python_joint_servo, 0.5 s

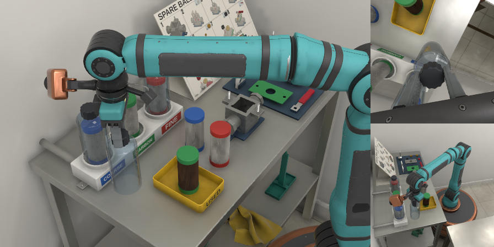R joints -49 0 90 0 90 -2, 447 451 1055, 0 0 -100, -78 63 0, 40. Camera -322 812 1815, 61 -44 -66, -60 -80 -2
arm.servo_j([-0.864, -0.004, 1.574, -0.001, 1.570, -0.030])
arm.gripper.move(0.040)

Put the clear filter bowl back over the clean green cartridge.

arm.servo_j([-0.845, 0.045, 1.251, -0.002, 1.843, -0.598])
arm.gripper.move(0.031)
